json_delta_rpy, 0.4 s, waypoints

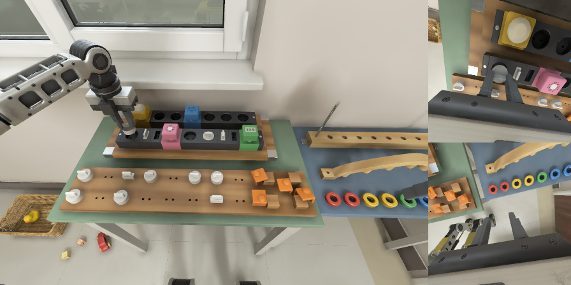R 267 -392 207, 17 0 -98, 0 -100 0, 40. L 506 283 130, 0 0 -100, 1 -100 0, 25. Base. Head 2 52. Camera 115 2 540, 62 2 -78, 3 -100 0

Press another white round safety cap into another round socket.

{"right": {"position": {"x": 0.1, "y": 0.2, "z": 0.1}, "rotation": {"roll": 0.3, "pitch": 0.4, "yaw": 0.0}}, "left": {"position": {"x": -0.9, "y": 0.0, "z": -7.0}, "rotation": {"roll": 0.1, "pitch": -0.2, "yaw": 0.5}, "grip": 0.00}}
